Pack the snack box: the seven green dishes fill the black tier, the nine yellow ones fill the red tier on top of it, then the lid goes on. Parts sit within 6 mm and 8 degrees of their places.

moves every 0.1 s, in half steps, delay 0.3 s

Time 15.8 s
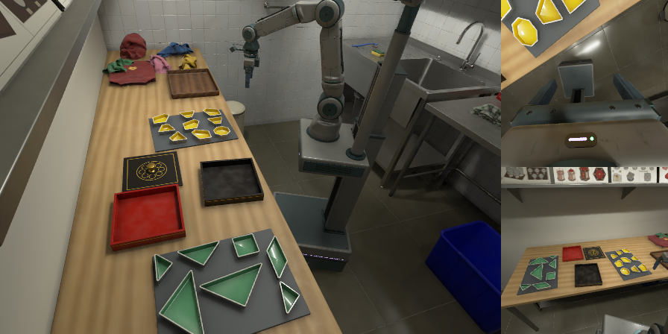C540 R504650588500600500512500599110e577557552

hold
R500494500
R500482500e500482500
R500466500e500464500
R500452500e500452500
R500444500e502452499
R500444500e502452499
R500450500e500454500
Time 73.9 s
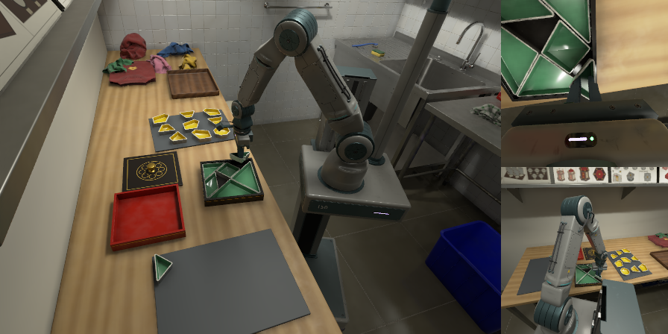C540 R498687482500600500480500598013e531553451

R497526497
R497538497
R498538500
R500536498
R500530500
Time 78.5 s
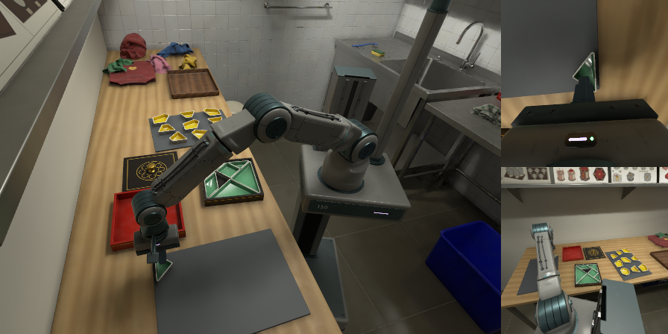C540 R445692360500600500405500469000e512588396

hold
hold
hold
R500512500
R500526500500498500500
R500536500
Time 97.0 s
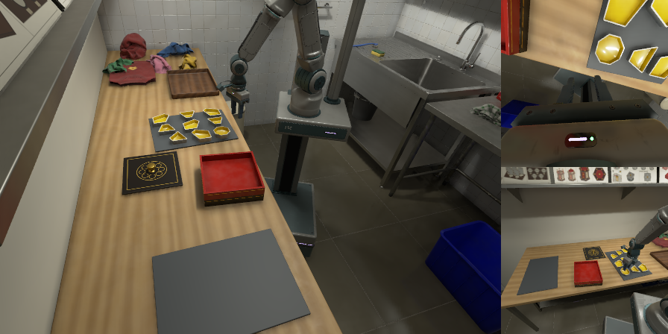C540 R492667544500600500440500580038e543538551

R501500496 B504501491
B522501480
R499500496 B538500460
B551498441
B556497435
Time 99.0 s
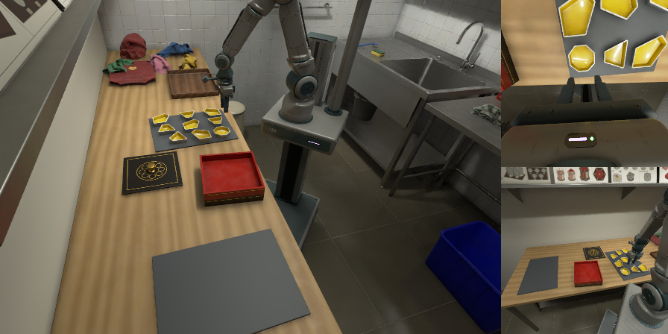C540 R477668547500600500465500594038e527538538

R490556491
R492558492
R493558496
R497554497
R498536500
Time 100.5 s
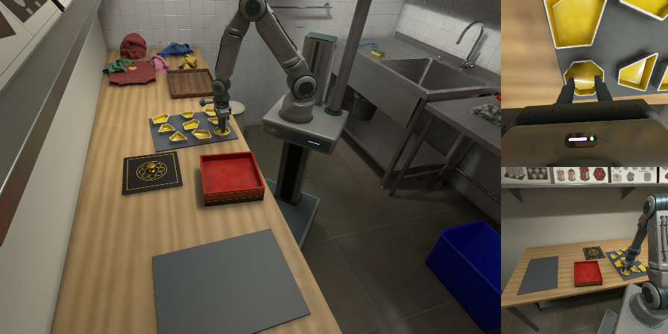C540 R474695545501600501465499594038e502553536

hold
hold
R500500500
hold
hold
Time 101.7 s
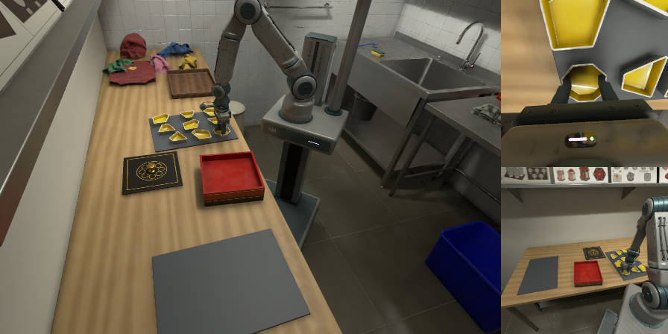C540 R474696545501600501465499594052e502552537

R510438410500482500500
R515456386500478500500
R516470376500474500500
R516486374500474500500
R518494375498474500500
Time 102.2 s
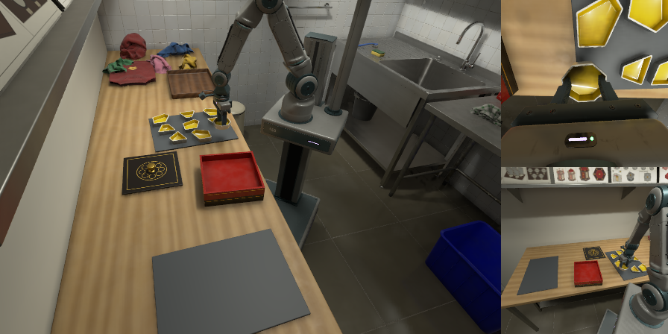C540 R475680534501600501458500591052e517544530

R522500376498474500500
R521500378498474500500
R524500376500474500500
R524500376500476500500
R526500377498474500500
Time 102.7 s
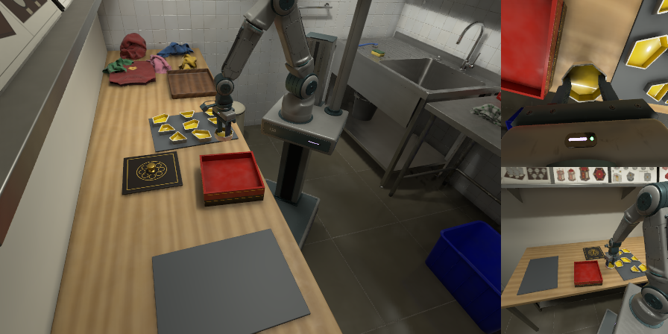C540 R480676501500600501437500578052e525543515

R525500379498476500500
R524500391498478500500
R523502405498480501500
R516502436498486501500
R508500465500492500500
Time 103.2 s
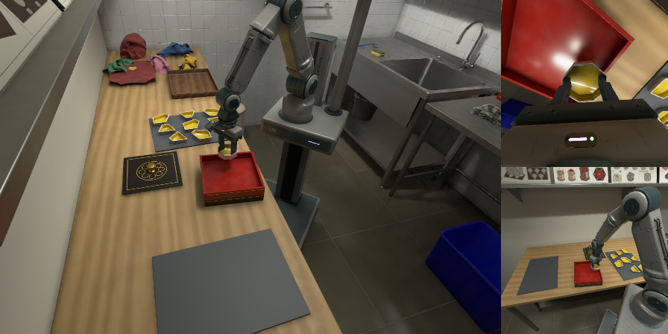C540 R487676470501600501422500562052e528548502

R503500488
hold
R500500500
hold
hold
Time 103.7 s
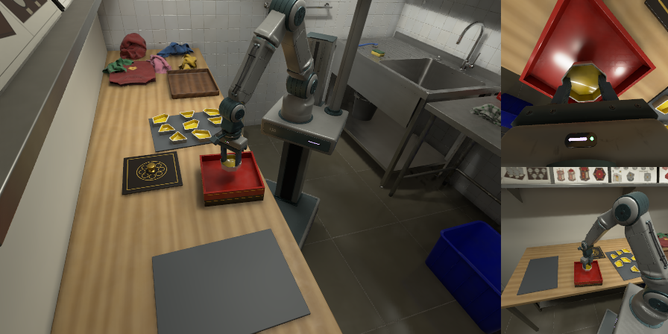C540 R490676458500600501417500555052e529550498

R500522502
R499544504
R499552504502498500500
R498544501
R500534500500500500500
R500530500
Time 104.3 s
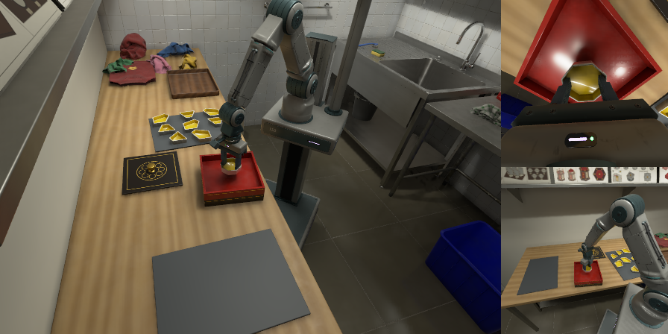C540 R489683459500600501416500555052e526553495

R500522500
R500516500
R500508500
R500504500
R500502500500500500490
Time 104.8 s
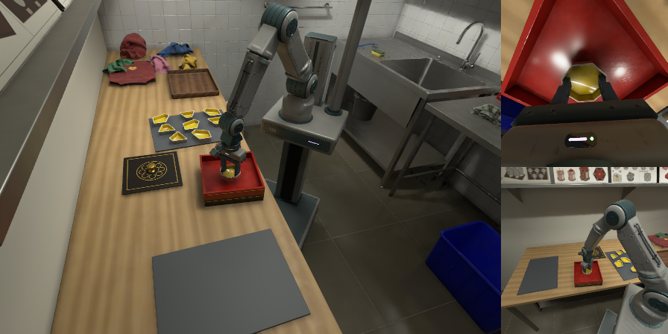C540 R489690459500600501416500555052e523557491

R500502500500500500490
R500502500500500500490
hold
hold
R500500500500500500503
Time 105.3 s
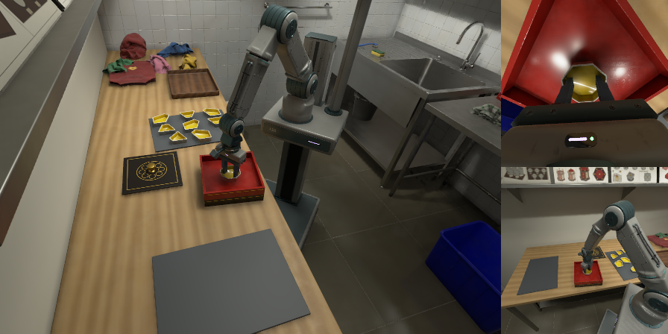C540 R489691459500600501416499555042e523558491

hold
hold
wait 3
R500472500
R500448502
R495446511
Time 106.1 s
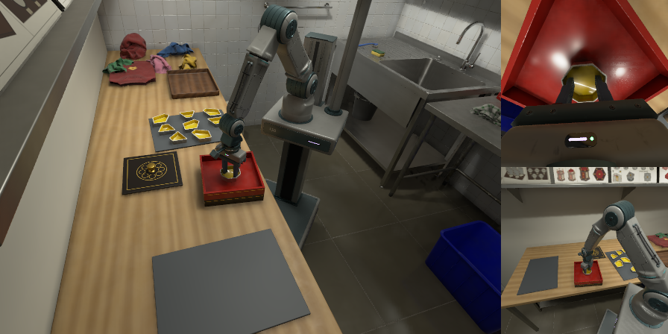C540 R489691459500600501416499555040e523558491

R488464524500498500500
R471480551500496498500
R458488580500496498503
R448494603500496500500
R445498608500494500507
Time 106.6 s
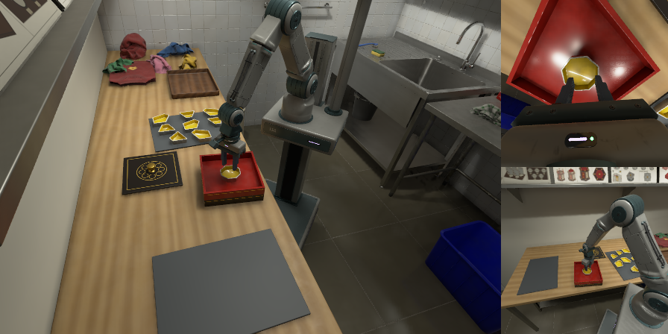C540 R487681463500600501416500554040e525552498

R444500610500494500500
R444500610500494500504
R444500610500494500500
R444500610500494500503
R444504612500494500500
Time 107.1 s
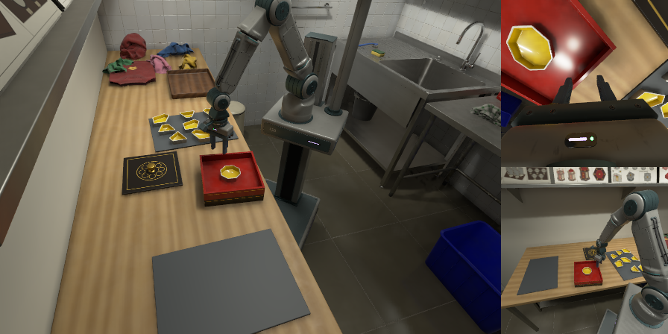C540 R473680490501600500413500550051e517549512

R444510612500494502500
R444524610500494500500
R445536608502494500500
R449544599502494500500
R457544584
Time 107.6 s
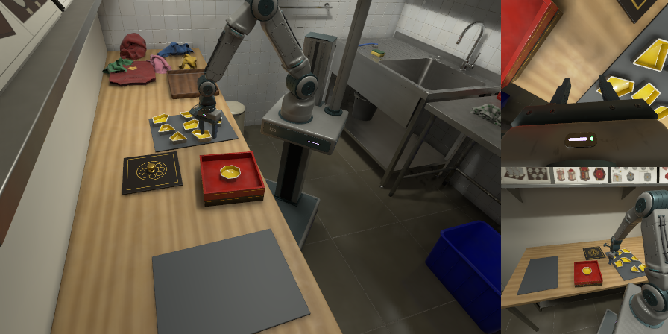C540 R459682517501600500411501545054e507550527

R472532557500498502500
R484518531
R493506511
R497502503
hold
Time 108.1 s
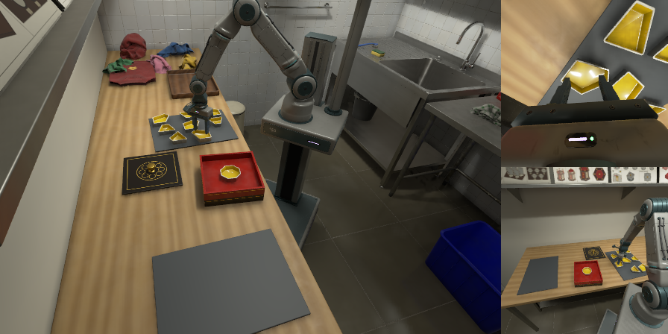C540 R450691535500600500409500542054e496558537

hold
hold
R500512500
R498526500
R498534500
R499532498502500500500
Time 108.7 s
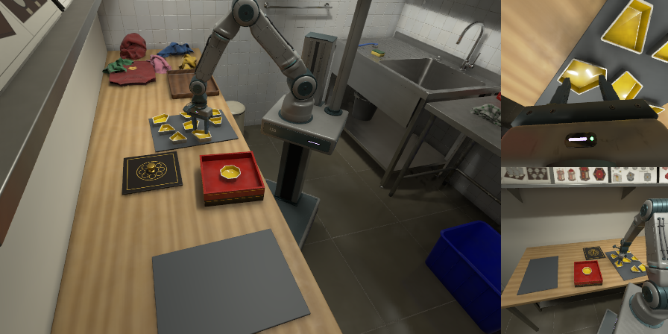C540 R450692535500600500409500542054e495558537

R502522500
R502512499500500500517
R500504500
hold
hold
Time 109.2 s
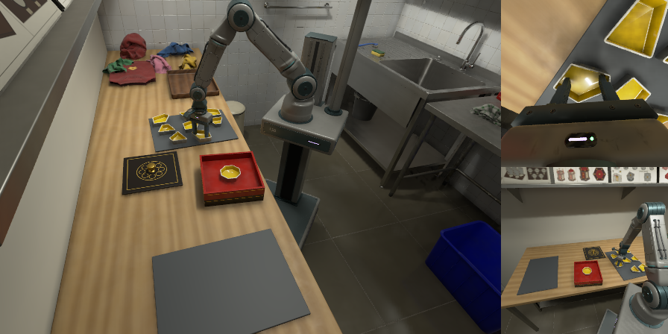C540 R450699535500600501409500542059e491562536

hold
hold
R500474502500500500506
R500448500500498500500
R506426491500494500500
R520422478500486500500
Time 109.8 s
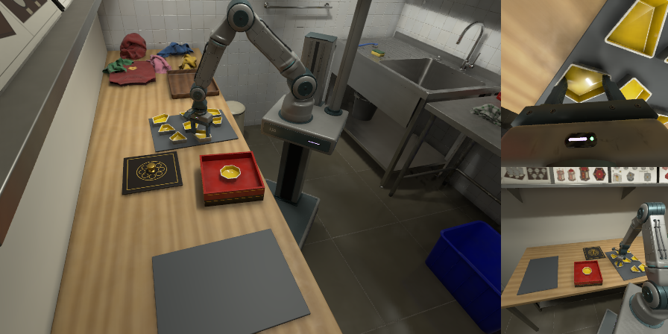C540 R450698535500600501409500542067e492562537

R538426452500468500500
R561436428500450498500
R576454409500438498500
R581470402500434500500
R586486401500432500500
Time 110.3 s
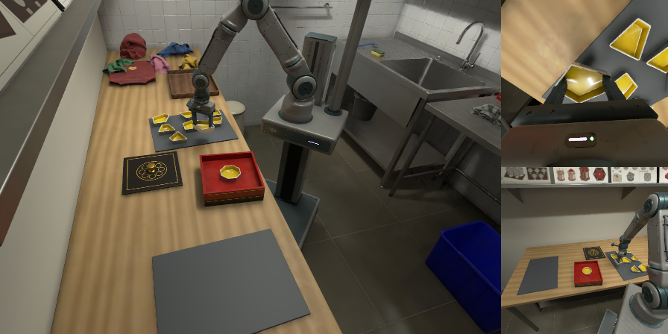C540 R455681529499600500404499528068e503552536

R586494401500432498500
R586500401500432498500
R586502401498432500500
R588506402498432500500
R587508404500434498500
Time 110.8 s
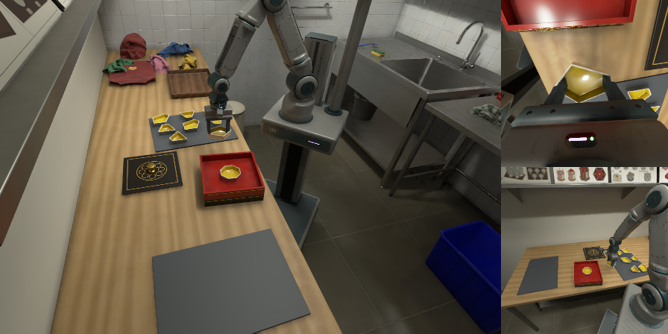C540 R477676503500600501406500465068e518543528

R579512412500440498500
R567512426498448500500
R547508452498464500500
R527504474500480500500
hold
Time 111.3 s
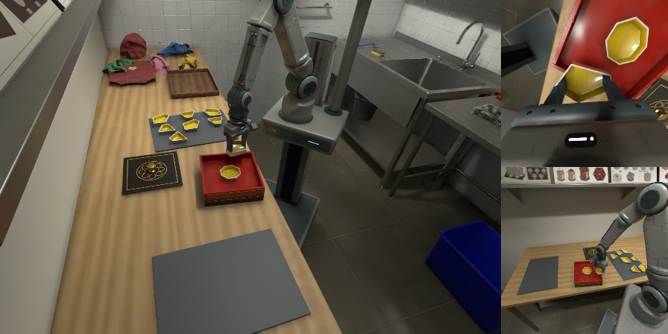C540 R498678481500600500438500422068e522544518

hold
R500500500
hold
hold
hold
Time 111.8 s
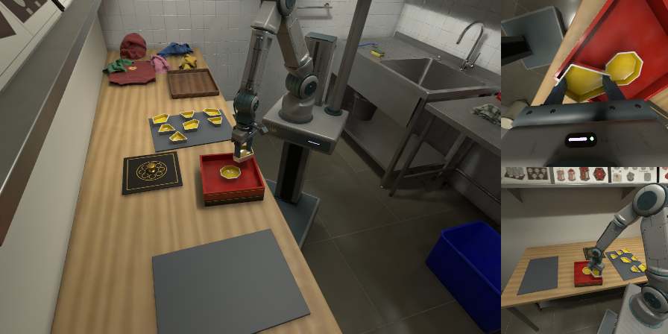C540 R501679477500600500445500417068e523544516

R502512500498500500500
R504526499498502500500
R504536499
R502536499
R500534502
R500530500
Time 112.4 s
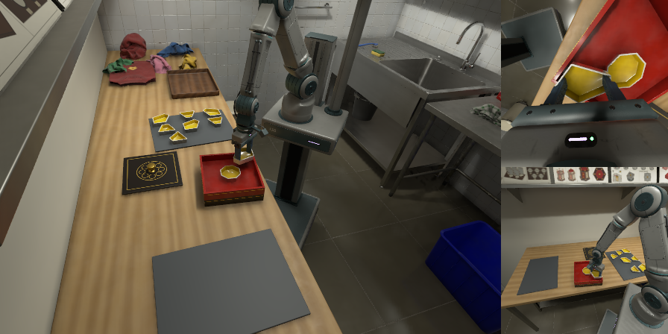C540 R502683477500600499444500417068e521546513

R500522500
R500516500
R500508500
R500504500
hold
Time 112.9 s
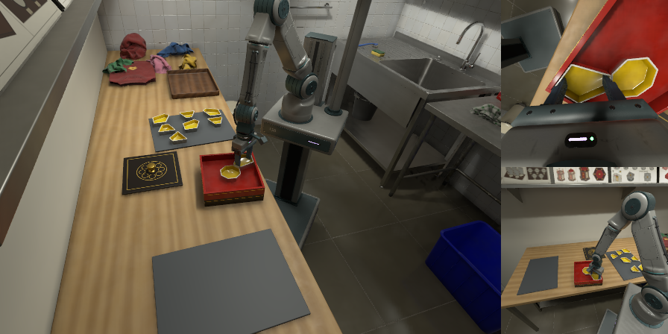C540 R502690477500600500444500417068e518550509

R500502500500500500490
R500502500500500500490
hold
hold
hold
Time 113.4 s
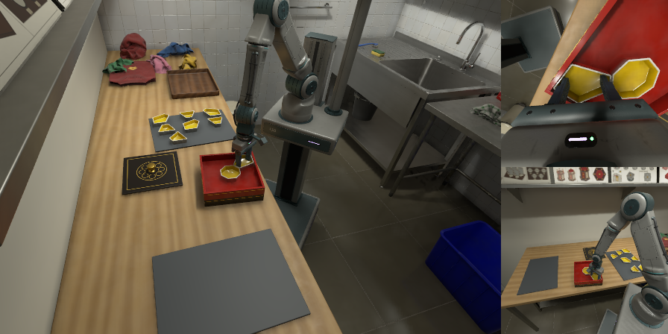C540 R502691477500600500444500417058e517551508

hold
R500474500500500500497
R500450502e528470536
R492446508500506500500e529468540
R483464520500516500500e517480533
R459480543500538500500e500486535
R440488570500556498492e491490539
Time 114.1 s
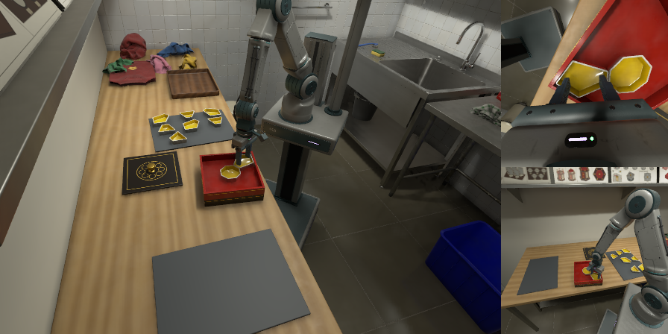C540 R502683478500600499443499418055e521546513

R427494589500570498500
R425498599500576500492
R429500604500578500500
R435500608500578500491
R440500611500578500500
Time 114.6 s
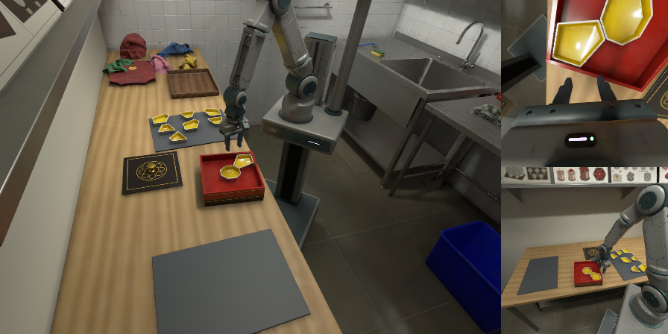C540 R487680495500600499412500453039e519544523

R445500614500578500492
R453500618500578500500
R459500620502578500500
R466504621502578500500
R472510623502578500500
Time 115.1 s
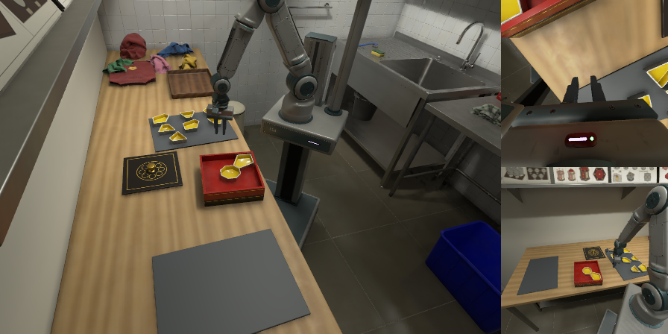C540 R472680522500600499402500520022e514545533

R478524624500578500500
R484538624500576500500
R491544613500570500500
R495542598502560500500
R499532565502542500500
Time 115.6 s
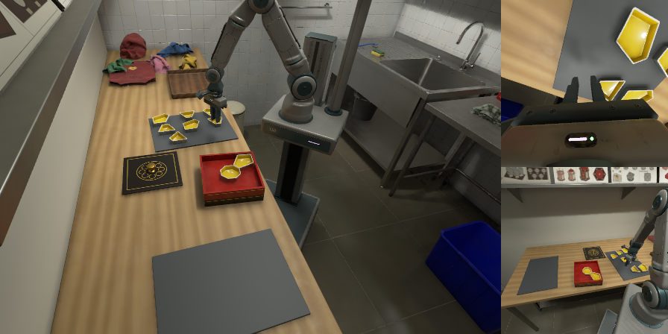C540 R466685553500600499436501577022e507549544

R499520537500522500500
R501508513500508500500
hold
R500500498
hold
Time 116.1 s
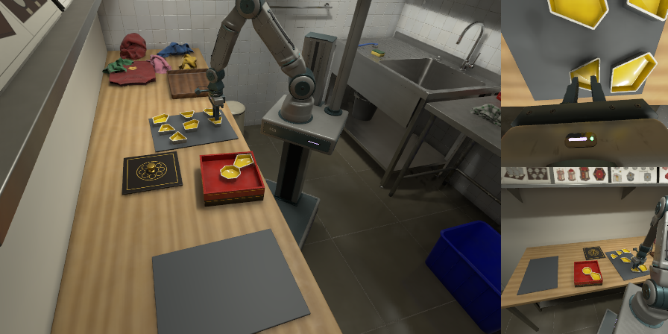C540 R465692568500600500464501593022e500554552

hold
R498512500
R499524498502500499500
R499532498
R499530498
R500522500
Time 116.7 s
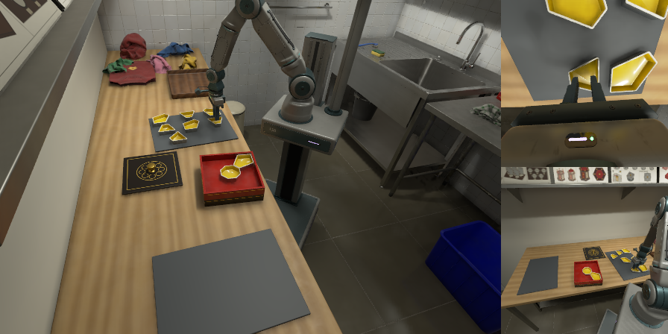C540 R465693568500600500464500593022e498556551

R500512500500500500516
R500504500
hold
hold
hold
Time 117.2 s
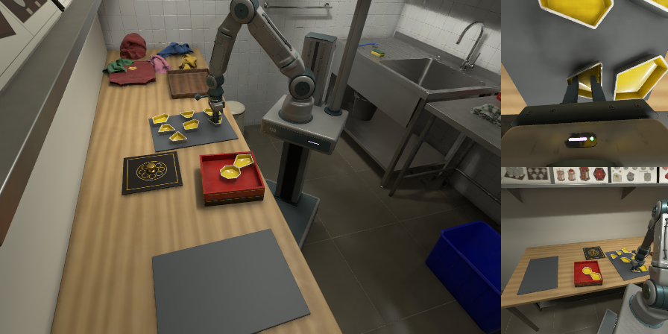C540 R465699567501600501464499593036e495559552

hold
R500474500500502500506
R500448498
R497426487
R494422472
R487426435500502500500
R485438402500506500500
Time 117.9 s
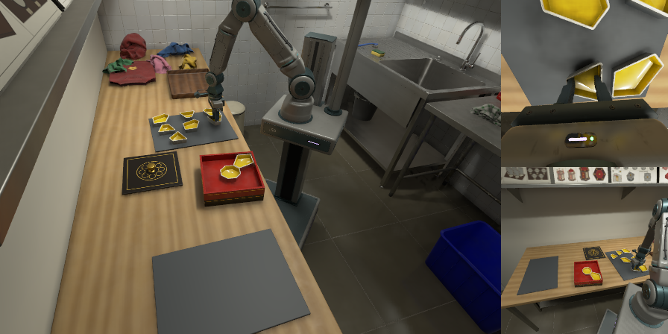C540 R465692567501600501465500594037e501553549

R487456373500506500500
R492470364500506500500
R501486360498506500500
R509494360498506500500
R519500361498506500500
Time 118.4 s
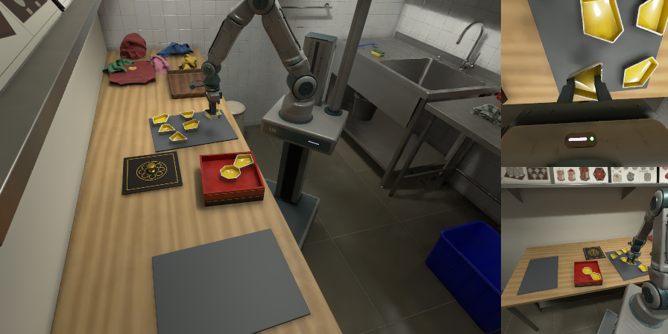C540 R462677546501600501468499595037e512546533

R529500363500508500500
R540502368500508502500
R550502370500506502500
R557506374498506500500
R564508380498506500500
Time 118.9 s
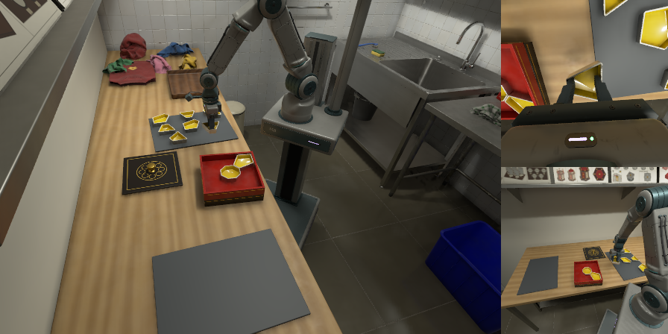C540 R466676512501600501474499597037e519546517

R565510394498506500500
R561510412498504500500
R543508441500504500500
R525506467
R509502488
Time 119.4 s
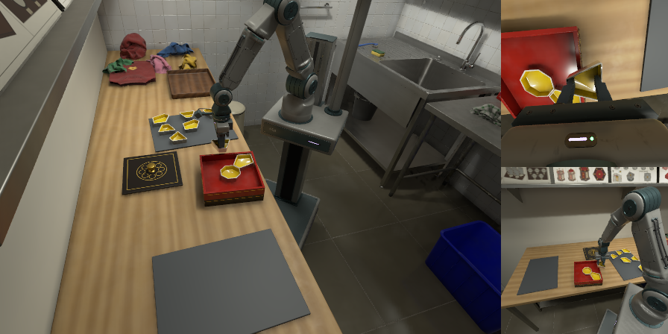C540 R481678483500600500479500598037e528547504

R503500497498500500500
hold
hold
R498512501
R495524503500498498500
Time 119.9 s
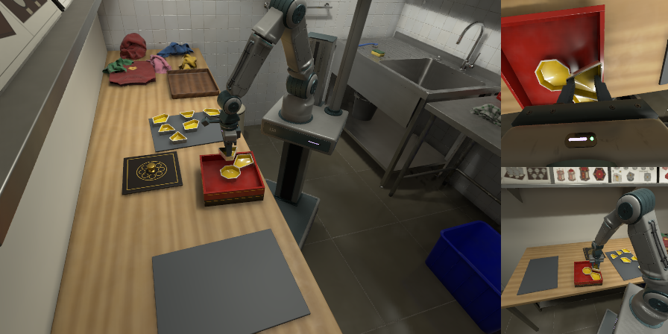C540 R486679476500600500480500598037e530548501

R495536503
R496538501
R500534500
R500530500
R500522500
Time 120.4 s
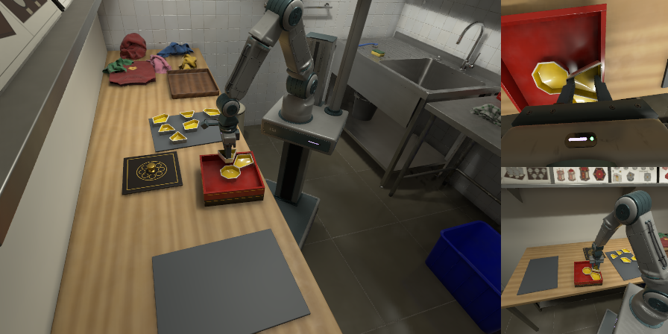C540 R485684477501600500480500598037e525551499

R500516500
R500508500
R500504500
hold
R500502500500500500490
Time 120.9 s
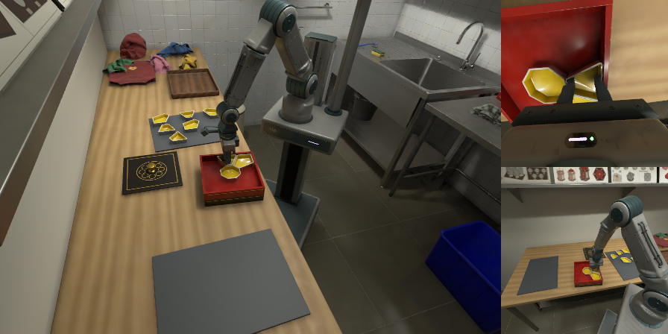C540 R485690477501600500479500598037e522554497

R500502500500500500490
R500502500500500500496
R500500500500500500497
hold
hold
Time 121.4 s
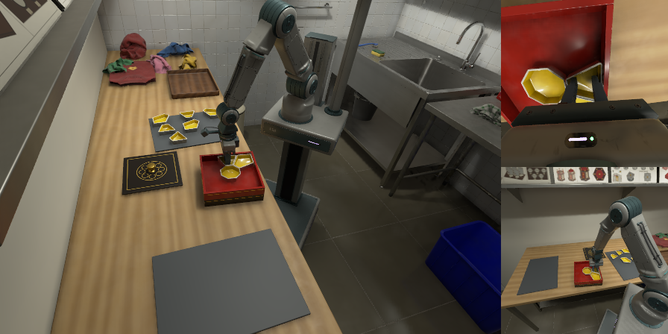C540 R485690477501600501479500598024e522555496

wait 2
R500474500
R500450502500502500500
R494448509500506500500
R486466525500514500500
R466482554500532500500
R449486584500552500508
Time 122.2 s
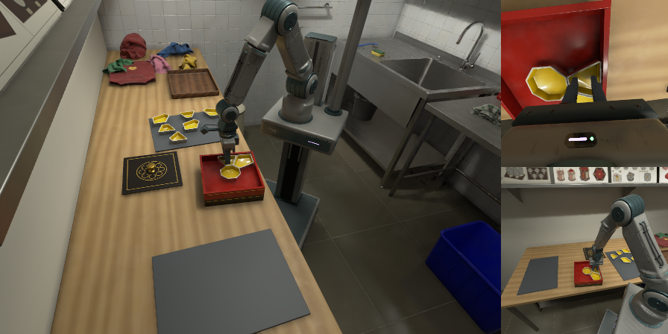C540 R485686476501600500480500598024e525552498

R441492607500564500500
R439498617500568500507
R442502620500570500500
R446500623502570500508
R451500624502570500500
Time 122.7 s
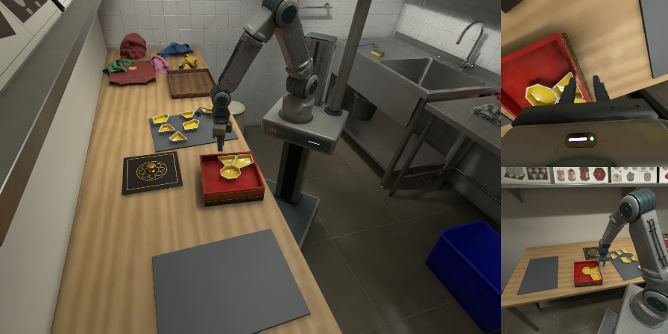C540 R475680495501600500518500598039e521549507

R457500627502570500507
R463500629500570500500
R466500630500570500500
R473500629500570500500
R479500631502568500500e458520531
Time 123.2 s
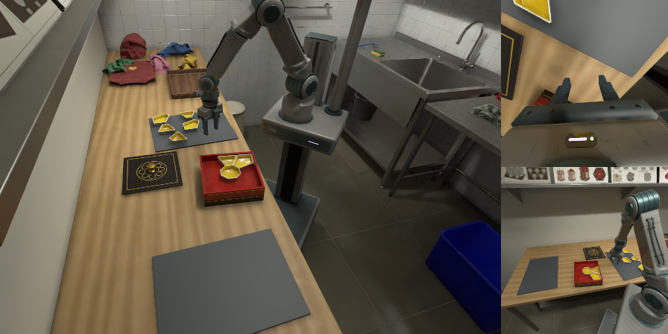C540 R463680522501600500567499574054e513550514

R484504632502568500500
R486510633502570500500
R492524634502570500500
R499536631501568502500
R504544620501562502500
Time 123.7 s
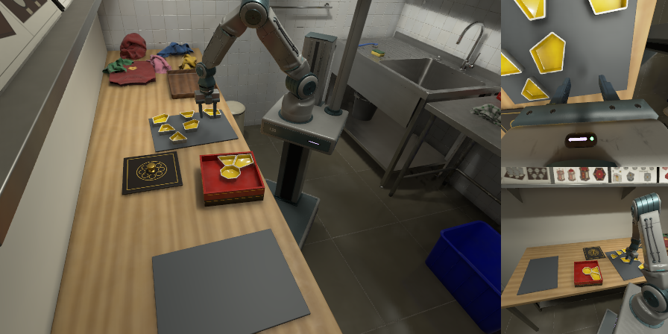C540 R456681558501600500598499517054e500556525

R506542602500554502500
R504532569500536500500
R503518538500520500500
R501506515502508500500
R501502504
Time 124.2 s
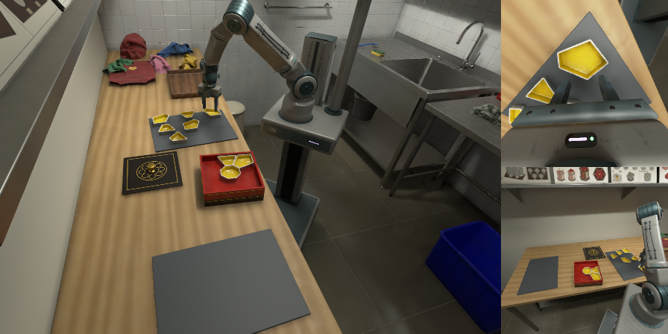C540 R456690587500600499593500464054e487567539

hold
hold
hold
hold
R504514501
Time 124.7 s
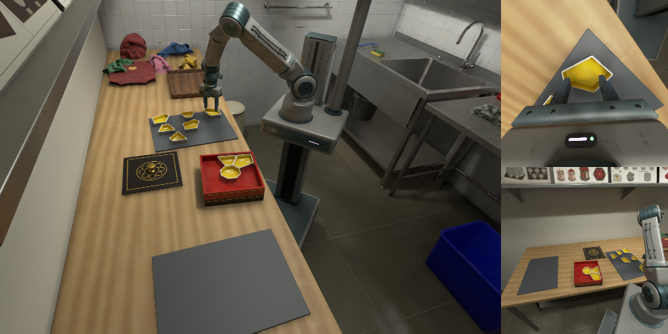C540 R456692590500600500591500459054e486568539

R506528501498500500500
R506534501
R502530500
R500522500
R500512500500498500517
R500504500
